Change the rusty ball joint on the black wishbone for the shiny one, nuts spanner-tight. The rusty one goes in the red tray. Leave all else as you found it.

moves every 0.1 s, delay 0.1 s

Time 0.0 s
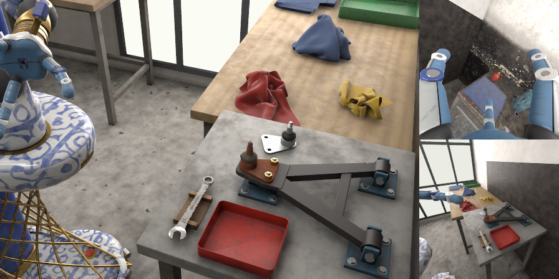C539 R426590392513506401401500487142t500418647i571541647m429541647e357555498

hold
R500496500t500506500i495497500m505497500
R500491500t500512500i490494500m510494500
R500490500t500511500i490494500m510494500
Rt500509499i491495499m509495499
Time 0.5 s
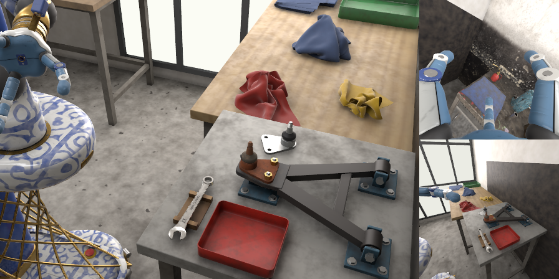C539 R426588392513506401401500487130t500427647i563537647m437537647e357556499

Rt500506500i491495500m509495500
Rt500505500i490495500m510495500
Rt500506500i490494500m510494500
Rt500507500i490494500m510494500 B503503500
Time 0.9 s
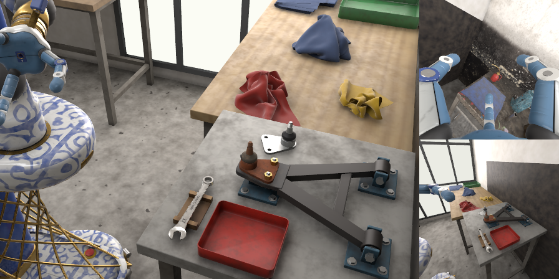C539 R426587392513506401401500487108t500435647i552530647m448530647e357556499

Rt500508500i490494500m510494500 B510510499
Rt500508500i490494500m510494500 B520519497
Rt500508500i490494500m510494500 B530527496
Rt500508500i490494500m510494500 B537533496
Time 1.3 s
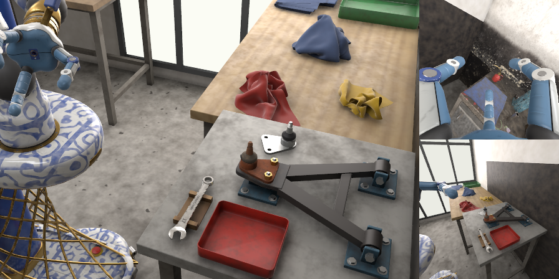C539 R433587395512506401401500487083t500445647i541523647m459523647e362556502

Rt500508500i489494500m511494500 B542538495
Rt500510500i489494500m511494500 B544541495
Rt500512500i489494500m511494500 B544541495
Rt500512500i489494500m511494500 B542539495
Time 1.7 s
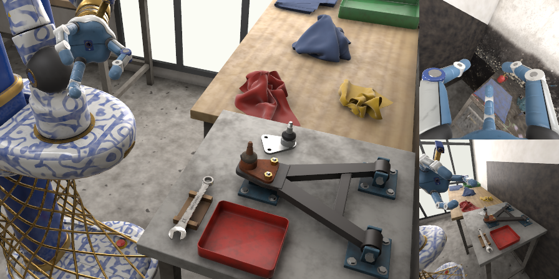C539 R454587403511506401401500489057t500455647i528517647m472517647e384556511

Rt500512500i493496500m507496500 B536534496
Rt500513500i495497500m505497500 B528526497
Rt500513500i496498500m504498500 B519517498
Rt500502500i496498499m504498499 B509508499
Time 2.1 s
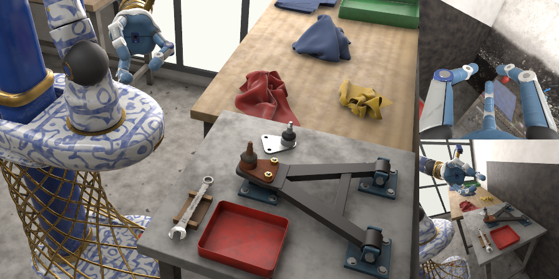C539 R471587410510506401400500490034t500471647i520512647m480512647e403556519

Rt500508497i487492494m513492494
Rt500504500i500499500m500499500
Rt500508498i494496497m506496497
Rt500498501i506503502m494503502
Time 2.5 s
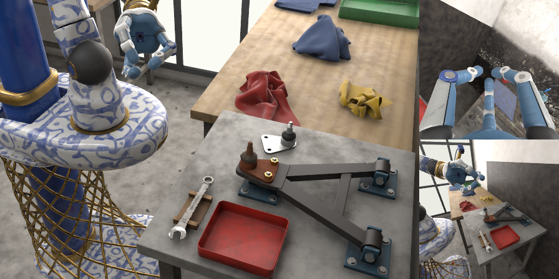C539 R472587410510506401400500490018t500479646i513507645m487507645e406556520

Rt500500501
Ri505503502m495503502
hold
hold
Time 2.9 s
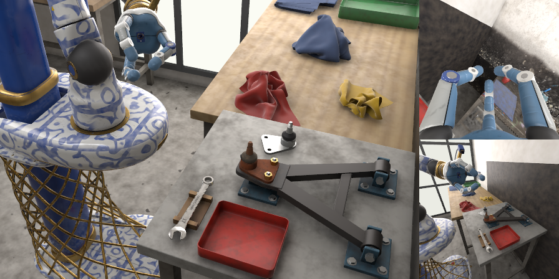C539 R472587410510506401400500490024t500480647i517510646m483510646e406556520

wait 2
R500501500501500498500
R501502499502501495500
R501503499503501492500
R502505498504501488500
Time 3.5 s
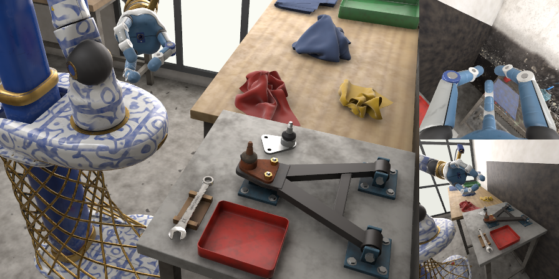C539 R472587410509508401401505491024t500480647i518510646m482510646e406556520

R502506498505502484500
R503508498507503480500
R505510498508504477500
R505512498509506474500
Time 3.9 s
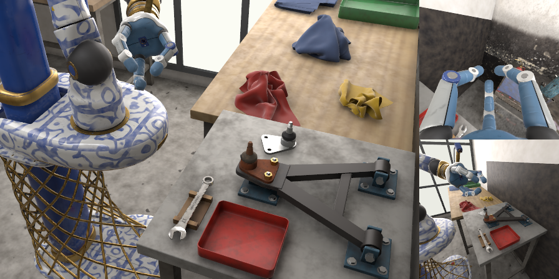C539 R473591409509514401405531496024t500480647i518510646m482510646e407555518

R506513498510507471500
R507515499511508467500
R508516500512509464500
R509517500513511463500e505497487
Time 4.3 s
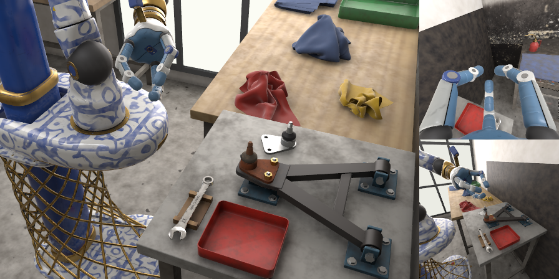C539 R476597409507524403429569512024t500480647i518510646m482510646e409554514

R511518501514514461500e506496486
R512520502515516458500e508496487
R513521504516518457500e509497488
R514521505516521456500e510497488
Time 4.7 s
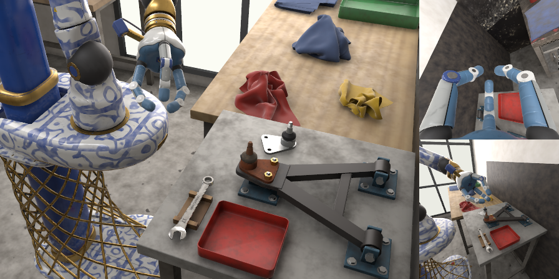C539 R481606410507540408485591538024t500480647i518510646m482510646e412552509

R516522507517524455500e512497487
R517522508517526455500e512497487
R518522510517529455500e513498488
R519522512518532456500e514498488
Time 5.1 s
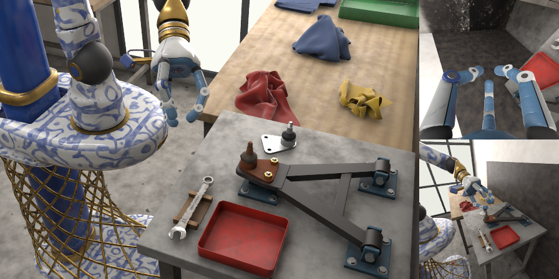C539 R488615413508556417557566550024t500480647i518510646m482510646e417551503

R520522513519534456500e515499489
R521522514519536457500e515499490
R522521516519538459500e516499490
R523520518519540461500e516500490
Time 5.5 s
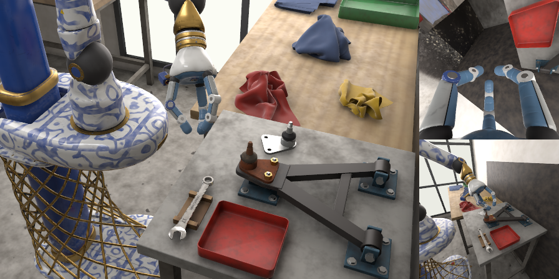C539 R496625419509571430599503516024t500480647i518510646m482510646e424550499

R524519519520542463500
R524518519520543465500
R524517520520543467500
R524516521519544469500
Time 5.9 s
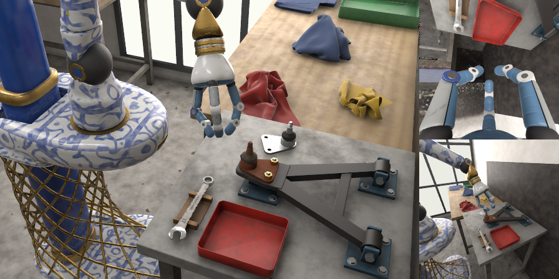C539 R507634428512583446576457451024t500480647i518510646m482510646e431550495

R524514521519545472500
R524513521519544475500
R523513521519543477500
R523511521519543479500
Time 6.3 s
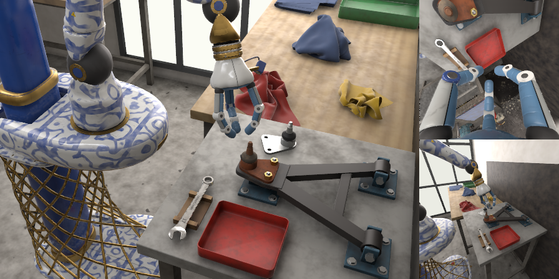C539 R517640437516590460510459410024t500480647i518510646m482510646e439551492

R523509520518541481500e516503500
R521509519517539483500
R520508519517538485500
R518507517516536488500
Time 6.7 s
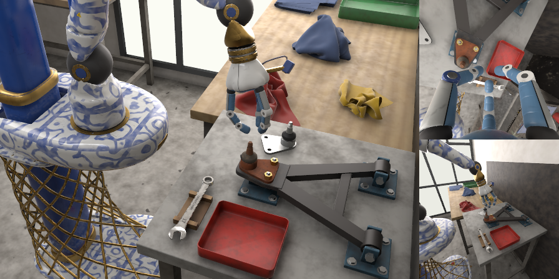C539 R527645446521594473447488416024t500480647i518510646m482510646e445552492

R518506517515533490500
R517505516514531491500
R515505514513528492500
R513504512512525493500
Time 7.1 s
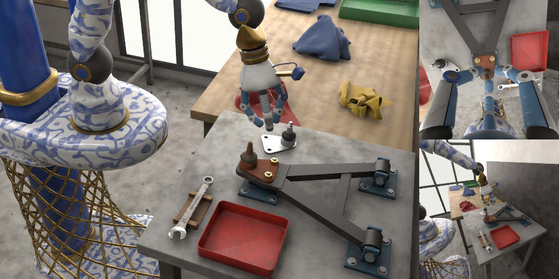C539 R535647454524596483414513451024t500480647i518510646m482510646e451554491

R512503511510522494500
R510502509509518495500
R508502508508515497500
R506502506506512498500
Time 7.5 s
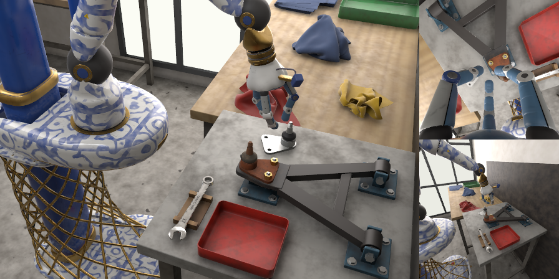C539 R540649458527596489405525483024t500480647i518510646m482510646e454555492

R505501505504509498500
R503500503502505498500
R501500501501502499500
hold
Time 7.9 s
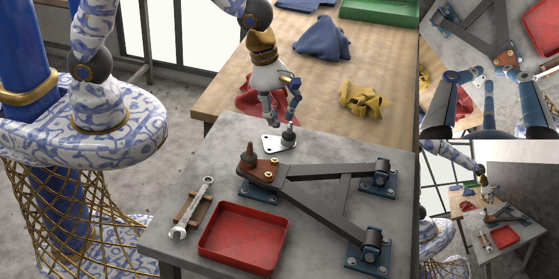C539 R542649460528595491404528495024t500480647i518510646m482510646e455555492

hold
R501505500503505507500
R502510499506511513500
R503514499507513516500
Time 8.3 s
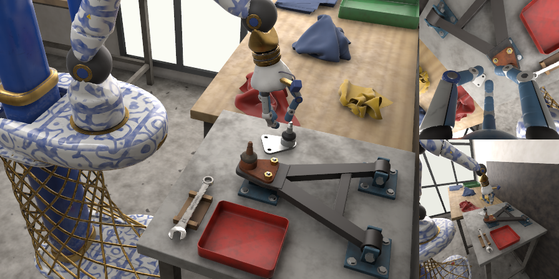C539 R541651460522597492402522501024t500480647i518510646m482510646e457556492

R501514499506514516500
R501518500505518514500
R501525500504523512500e537523515
R500530499502528507500e540528540
